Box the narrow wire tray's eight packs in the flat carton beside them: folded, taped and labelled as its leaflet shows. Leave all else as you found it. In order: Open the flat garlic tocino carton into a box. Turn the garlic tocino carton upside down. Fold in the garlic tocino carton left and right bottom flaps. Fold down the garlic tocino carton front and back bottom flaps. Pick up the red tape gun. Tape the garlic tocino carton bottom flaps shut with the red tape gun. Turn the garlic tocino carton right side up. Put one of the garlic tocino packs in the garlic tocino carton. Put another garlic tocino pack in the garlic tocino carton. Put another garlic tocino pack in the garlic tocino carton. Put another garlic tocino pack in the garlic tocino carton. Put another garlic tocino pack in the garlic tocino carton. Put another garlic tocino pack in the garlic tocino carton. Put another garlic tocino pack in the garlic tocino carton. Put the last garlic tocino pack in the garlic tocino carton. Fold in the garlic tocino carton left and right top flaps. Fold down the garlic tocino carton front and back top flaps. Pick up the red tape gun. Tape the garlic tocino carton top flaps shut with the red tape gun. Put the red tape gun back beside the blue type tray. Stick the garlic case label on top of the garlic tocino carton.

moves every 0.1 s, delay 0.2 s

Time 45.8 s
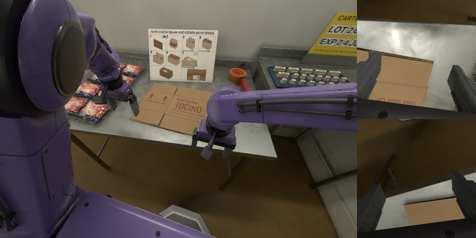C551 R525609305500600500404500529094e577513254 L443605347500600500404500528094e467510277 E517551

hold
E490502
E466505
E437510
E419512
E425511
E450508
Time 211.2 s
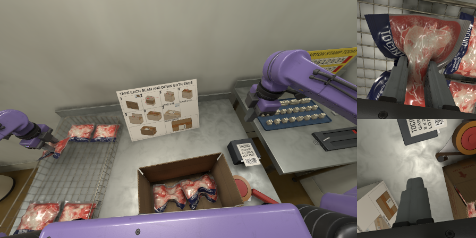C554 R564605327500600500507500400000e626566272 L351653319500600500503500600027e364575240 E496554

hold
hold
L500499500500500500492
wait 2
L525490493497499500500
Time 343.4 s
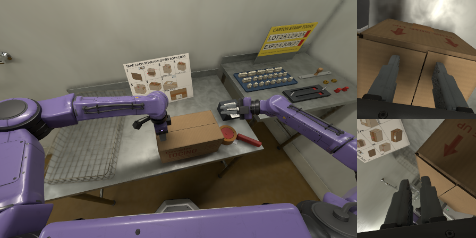C554 R551631361415545528518574436016e626587269 L478642332500600501473499596048e403568299 E496554

hold
hold
R507512499491505492507
R515523496482509483514
R523532494476514476500e501492502
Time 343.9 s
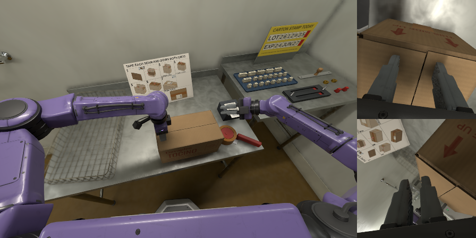C554 R551632361415545528518574436016e626588269 L478642332500600501473499596048e403568299 E496554

R526534493474516473506
R529533492475518472500
R530531492476519472507
R531529491477520471500
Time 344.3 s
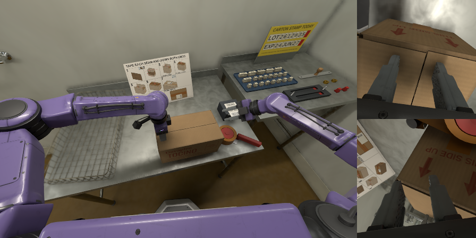C554 R558641359434571524523550416036e626585270 L478642332500600501473499596048e403568299 E496554

R532528490479521471506
R532525490480521470500
R532523489482522469507
R532520488483522469500e487505522
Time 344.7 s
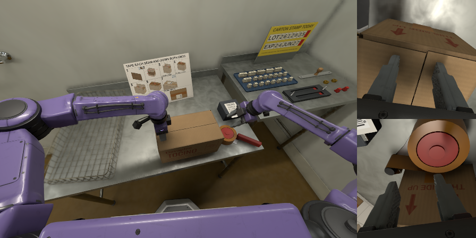C554 R569651356465592514514520403049e625584274 L478642332500600501473500596048e403568299 E496554

R532518487484522468504e486506522
R532516486486522468500e484505524
R531513486487522467500e482505525
R530511485489522467500
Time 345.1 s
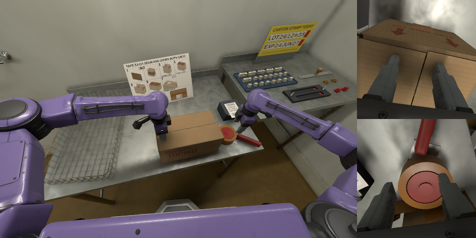C554 R578657352496600502495502400060e621585280 L478642332500600501473500596048e404568299 E496554

R529510485490522467500
R527516486492520468500
R522521488493517472500
R514519492495511481500
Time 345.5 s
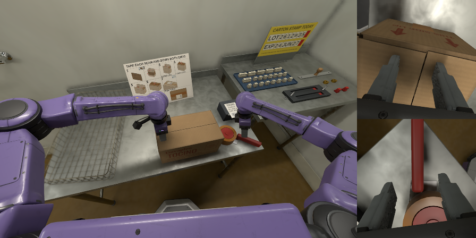C554 R590662347535592484467496406060e615587288 L478643332500600501473500596048e404568299 E496554

R507512495498506490500
R502504498
hold
hold
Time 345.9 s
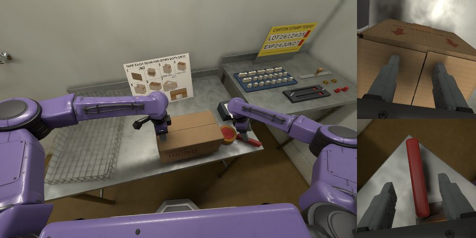C554 R595667344551582474454500411060e609589294 L478643331500600500473500596048e404568299 E496554

R499500501
R499511501
R500530502e491517503
R501542501499499500500e488523503
R501540501
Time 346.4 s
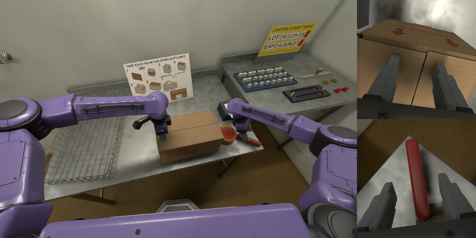C554 R595668345551582474454501411060e609589294 L478643332500600500473500596048e404568299 E496554

R500527501
hold
R499505500501500500460
R500501500500500500460
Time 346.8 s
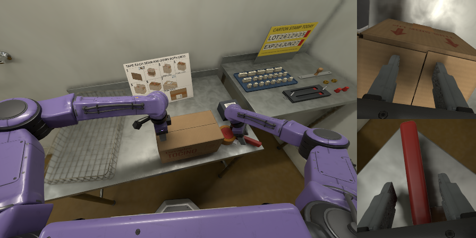C554 R595679345551582474455500411060e605595296 L478642331500600500473500596048e403568299 E496554

R500500500500500500460
R500500501500500500472
hold
hold
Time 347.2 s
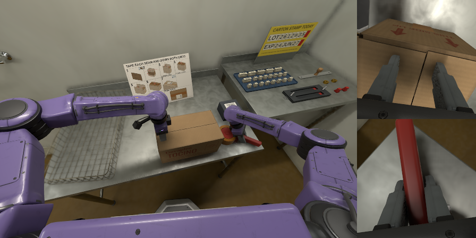C554 R595681345551582474455500411026e604596296 L478642332500600500473500596048e403568299 E496554

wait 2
R499495500
R499486500
R498468500500502502500
R496447499500504506500e520475490
R491443496500510513500
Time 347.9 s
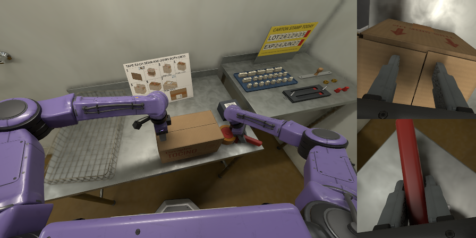C554 R595680345552581474455500411026e605595296 L478642331500600500473500596048e403568299 E496554

R484457492500518522500
R479476490499525529500
R476488490498528533500
R475490491498529535500
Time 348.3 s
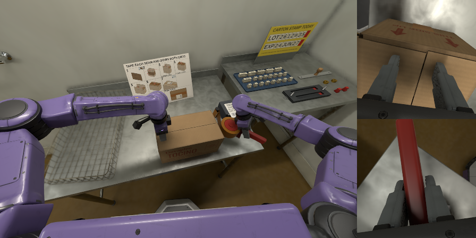C554 R592663343536588469445493417026e611587292 L478642332500600500473500596048e404568299 E496554

R474489492498529535500e518500476
R474486494497530535500e517502475
R475483497496530534500
R476480499495531534500
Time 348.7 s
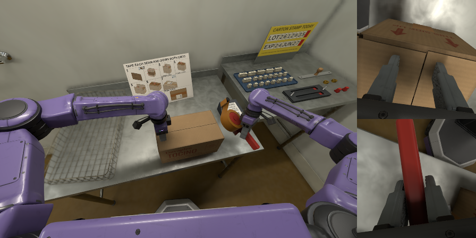C554 R585661339496593462430470435026e617585286 L478642331500600500473500596048e403568299 E496554

R477478501494530533500
R479476502493531533500
R482474504492530533500
R485472506490530533500
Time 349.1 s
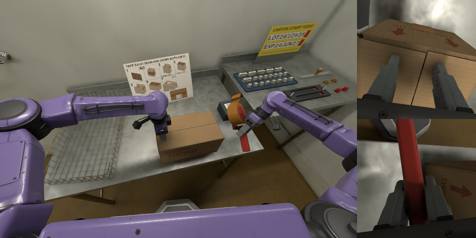C554 R576654338446578468430437466026e622586279 L478642331500600500473500596048e403568299 E496554

R487470507489529533500
R490470509488528533500
R493470510487527532500
R496470511485526532500
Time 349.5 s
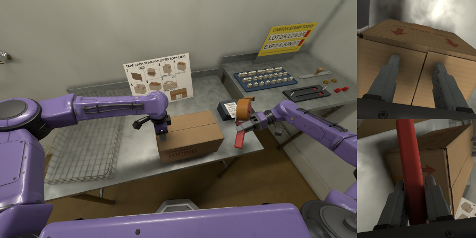C554 R571647339417552482448415492026e625586272 L478642331500600500473500596048e403568299 E496554

R498471512484525532500
R501472513483524533500
R504473514483523533500
R507475515482521534500e501509492
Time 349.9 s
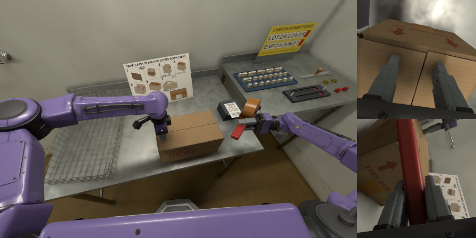C554 R570636343401512507489403522026e627586267 L478642331500600500473500596048e403568299 E496554

R510477516482519534500
R512480517481517535500
R514482517481516536500
R516485518481515536500
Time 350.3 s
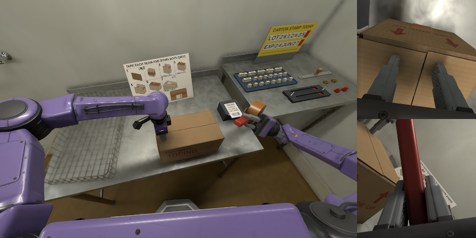C554 R572628348408479532533414539026e627588264 L478643331500600500473500596048e403568299 E496554

R518488518482514537500
R519491518482513537500
R521494517482511538500
R522497516482510538500
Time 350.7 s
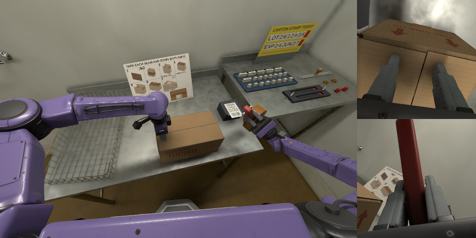C554 R578624353429454554570446547026e627591264 L478643331500600500473500596048e403568299 E496554

R523501516482509539500
R524505515483509539500
R525508515483509539500
R525510513484509540500
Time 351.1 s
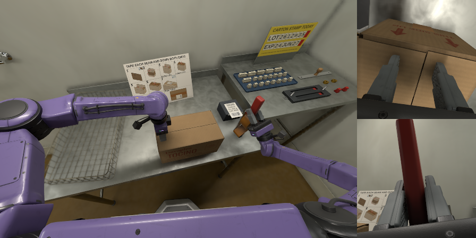C554 R585623359460443572590492544026e626595263 L478643331500600500473500596048e403568299 E496554

R524513512485508540500
R524516511486508541500e498510497
R524519510487508541500e498509497
R523521509487509542500e498509497
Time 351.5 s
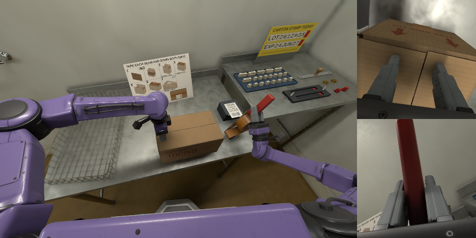C554 R593626363489446583588534534026e625597263 L478643331500600500473500596048e403568299 E496554

R522522508488509542500
R517519506490508535500
R511512504494505522500
R504504502497502510500
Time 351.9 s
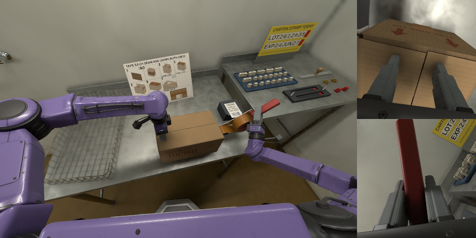C554 R601633366520461590564575518026e624600262 L478642331500600500473500596048e403568299 E496554

hold
hold
R499499501500500501500
R498500501
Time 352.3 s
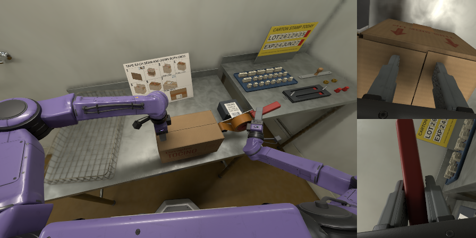C554 R604636366530471591549586511026e624600262 L478642331500600500473500596048e403568299 E496554

R489501499
R481502497
R478502497
R483500498
R491492499
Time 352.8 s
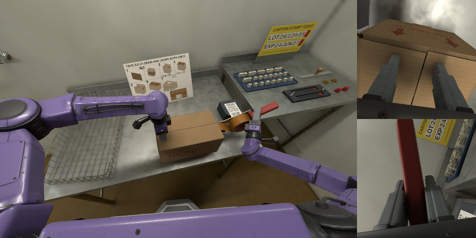C554 R600637366531471591549586511026e624601262 L478642331500600500473500596048e403568299 E496554

R495484500500499501500
R496477500
R496472500
R495467500500500500500
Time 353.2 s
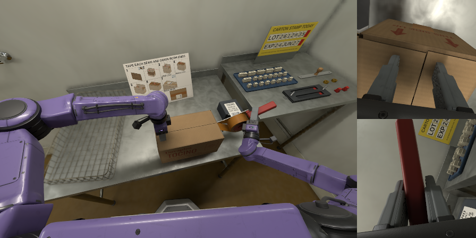C554 R597634365530470591551586511026e623602263 L478642331500600500473500596048e403568299 E496554

R494462499501500497500
R491457499502500492500
R487452498503500488500
R480448496504500483500
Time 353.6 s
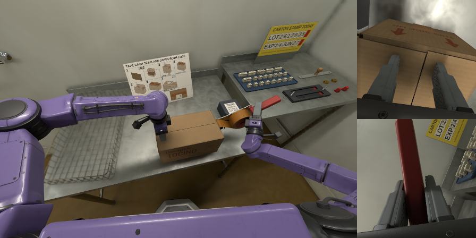C554 R597624365529469591553584512026e626596262 L478642331500600500473500596048e403568299 E496554

R471446494505500478500
R459448492507500471500
R446451489508499466500
R433456486509499462500
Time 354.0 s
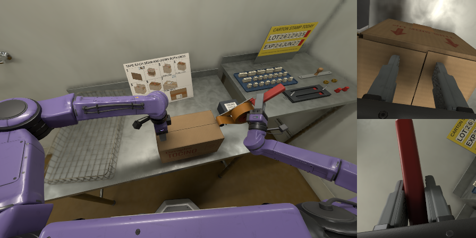C554 R590607364521460589569570515026e628590261 L478642332500600500473500596048e403568299 E496554

R424459484510499459500e496508507
R415465482510499457500
R410474481510500456500
R409484480510500457500
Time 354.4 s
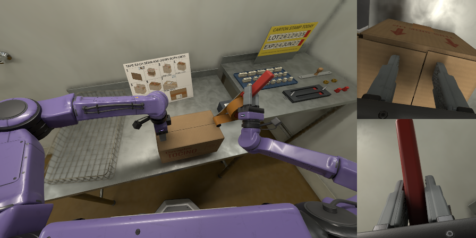C554 R569592359501446584592533520026e628589262 L478642332500600500473500596048e403568299 E496554

R412495481509499460500
R418503482507499465500
R425508484506499470500
R433511486504499477500
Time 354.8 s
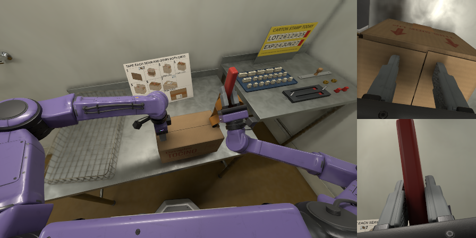C554 R543586353478443579597491521026e624595268 L478643332500600500473500596048e404568299 E496554

R443512489503499482500 L499504499
R461510493501499489500 L499497499
L499490499
R493505499 L499489499
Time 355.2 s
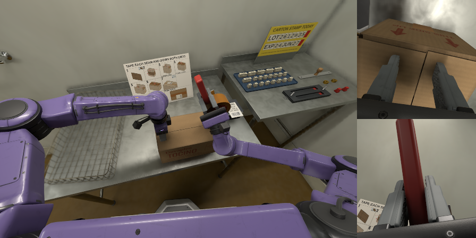C554 R520588348460447575590460519026e618600276 L478643332500600500473500596048e404568299 E496554

hold
hold
hold
hold
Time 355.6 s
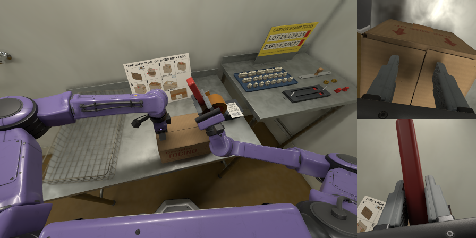C554 R515589346457448574587455519026e617601278 L478640331500600500473500596049e403566299 E496554

L500500500
hold
L501500500
L502500501
hold
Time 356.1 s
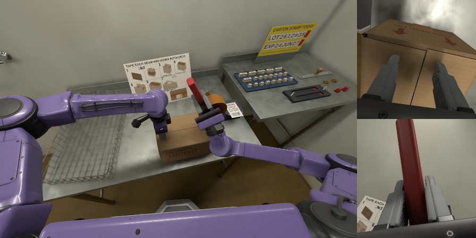C554 R515589346457448574587455519026e617601278 L478640331500600500473500596049e403566299 E496554

hold
hold
hold
R487509499500500495500e494508503 L492495528496503499500e504506503
R472514495502500487500 L484489556491505498500e513510507
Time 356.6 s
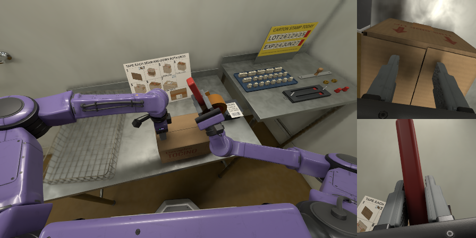C554 R515589346457448574587455519026e617601278 L479640331500600500473500596049e404566299 E496554

R453523491504500478500 L479483577488505497500e525512512
R440532489505500472500 L481483577487503497500
R431541487506500467500 L492486560490501497500
R426547484506500465500 L506490541494501498500
